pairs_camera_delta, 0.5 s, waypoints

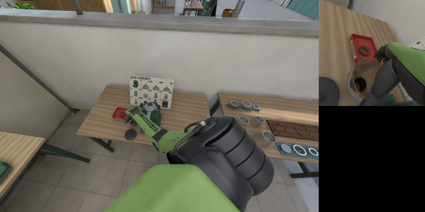R -234 106 899, 0 60 80, -63 -62 46, 96, tips 15 -20 119, 21 114 120, 4 115 121, -12 114 117. Base. Head -40 53. Camera 893, 0 -60 -80

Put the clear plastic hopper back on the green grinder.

position x=+0 y=+3 z=+2 grip=-1 thumb thumb_x=+0 thumb_y=+13 thumb_z=+6 index index_x=+0 index_y=-12 index_z=+6 middle middle_x=+0 middle_y=-14 middle_z=+5 ring ring_x=+0 ring_y=-13 ring_z=+4 | base forward=+0 left=+0 turn_left=+0.0 | head pan=+0.2 tilt=+0.0
